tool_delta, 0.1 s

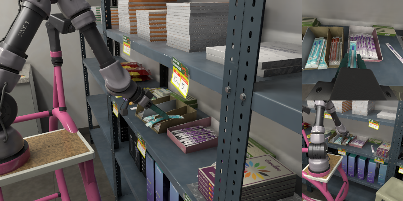R 48 439 1013, 71 66 25, 33 1 -95, 26. Camera 1493, 0 35 94, 100 1 0

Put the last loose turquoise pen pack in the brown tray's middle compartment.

R499443497503503497498
